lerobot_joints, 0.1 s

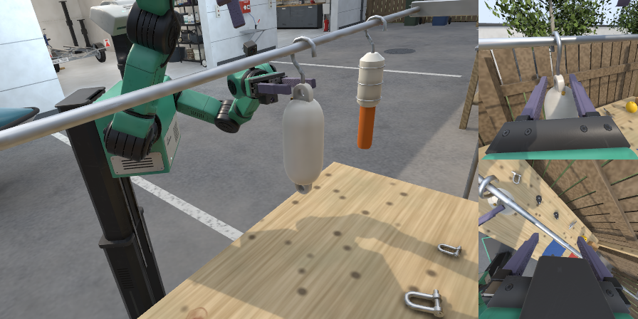R joints 154 -11 77 52 41 112 117, 334 -416 1526, 20 -42 -89, -19 -90 39, 80. L joints 63 -9 -45 87 -140 33 7, 446 -297 1375, 43 -89 15, -90 -44 0, 45. Torso joints 845. Camera 332 -897 1544, -2 89 -46, 100 -3 -9
{"right_j1.pos": 154.4, "right_j2.pos": -11.4, "right_j3.pos": 76.9, "right_j4.pos": 52.2, "right_j5.pos": 40.8, "right_j6.pos": 111.6, "right_j7.pos": 116.6, "right_grip.pos": 100, "left_j1.pos": 63.2, "left_j2.pos": -9.4, "left_j3.pos": -44.9, "left_j4.pos": 87.0, "left_j5.pos": -139.6, "left_j6.pos": 32.8, "left_j7.pos": 7.4, "left_grip.pos": 56, "t1.pos": 845.4}

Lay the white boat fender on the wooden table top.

{"right_j1.pos": 154.5, "right_j2.pos": -11.4, "right_j3.pos": 76.9, "right_j4.pos": 52.2, "right_j5.pos": 40.8, "right_j6.pos": 111.7, "right_j7.pos": 116.6, "right_grip.pos": 100, "left_j1.pos": 65.3, "left_j2.pos": -12.1, "left_j3.pos": -45.6, "left_j4.pos": 81.1, "left_j5.pos": -138.9, "left_j6.pos": 30.4, "left_j7.pos": 6.1, "left_grip.pos": 56, "t1.pos": 845.4}
